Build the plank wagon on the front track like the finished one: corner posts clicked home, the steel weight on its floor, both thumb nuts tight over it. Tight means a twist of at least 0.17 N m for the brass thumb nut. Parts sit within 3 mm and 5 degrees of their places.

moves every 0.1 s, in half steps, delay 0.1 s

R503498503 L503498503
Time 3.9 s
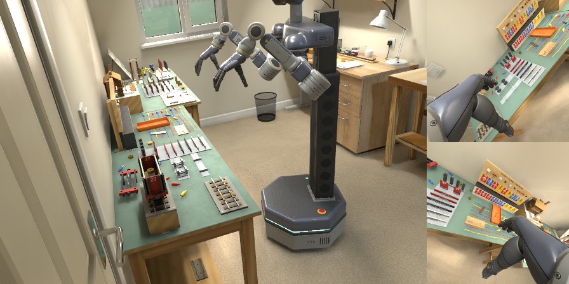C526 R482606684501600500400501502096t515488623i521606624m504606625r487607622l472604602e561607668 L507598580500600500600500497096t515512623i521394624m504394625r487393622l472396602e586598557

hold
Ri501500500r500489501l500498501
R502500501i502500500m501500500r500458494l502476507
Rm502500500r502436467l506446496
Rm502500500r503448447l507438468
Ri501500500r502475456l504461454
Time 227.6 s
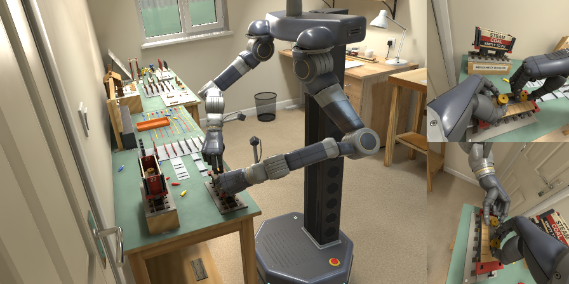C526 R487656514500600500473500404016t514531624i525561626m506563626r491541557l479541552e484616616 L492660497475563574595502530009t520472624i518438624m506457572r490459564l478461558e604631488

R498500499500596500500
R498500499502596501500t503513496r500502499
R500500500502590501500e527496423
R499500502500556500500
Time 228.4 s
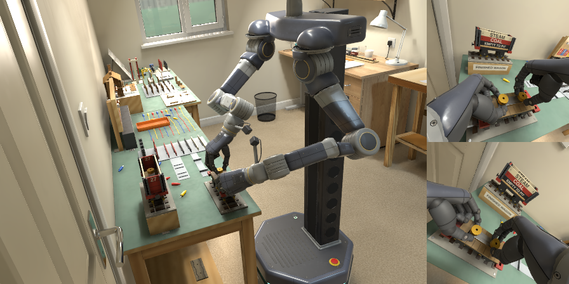C526 R487656514500600500405500467016t515531624i525561626m506562626r490543556l478542551e493620598 L492660497475563574595502530009t520472624i518438624m506457572r490459564l478461558e604631488

hold
R499500502500498500500t501510497i498494498m500495498
R499500502500488500500t501503499i499498499m500498499
R500500500500472500500t500499500i500501500m500501500
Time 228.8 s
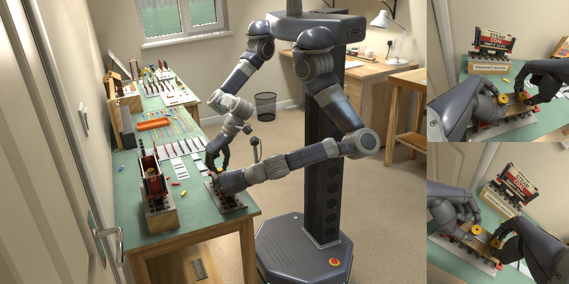C526 R487656514499600500406499466016t515530624i524561626m506562626r490543556l478542551e493620598 L492660497475563574595502530009t520472624i518438624m506457572r490459564l478461558e604631488

R500500500501440498500t500498500i500502500m500502500
R500500500501410498500t499497500i500503500m500503500e470496572
R499500502500396500500t500496500i500504500m500504500
R499500502500394500500t500495500i500507500m500506500r500498504l500499502e465476562
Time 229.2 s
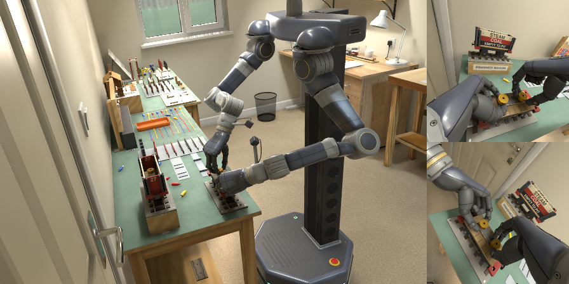C526 R487656514500600501435501424022t515527624i524564626m506565626r490543556l478542551e489620608 L492660497475563574595502530009t520472624i518438624m506457572r490459564l478461558e604631488

R499500502498400499500t500497500i500505500m500504500r500499504l500498505
R498500501498408499500t500499500r500498507l500499504
R498500501500410500500
R496500499501412498500i499500500r500500503l500500502
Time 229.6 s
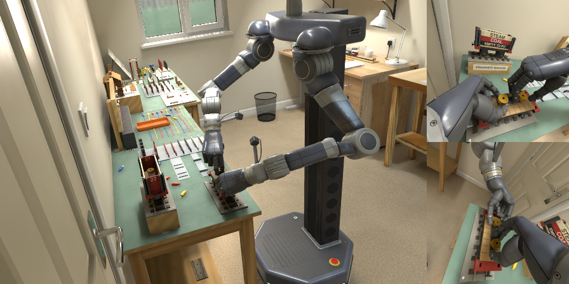C526 R487656514499600500503501400030t515524624i524570626m506569626r490541562l478540555e483615617 L492660497475563574595502530009t520472624i518438624m506457572r490459564l478461558e604631488

R498500499501410498500r500500502
R498500499498404499500r500500502
R501500498498398499500l501500502
R501500498500396500500r500500502
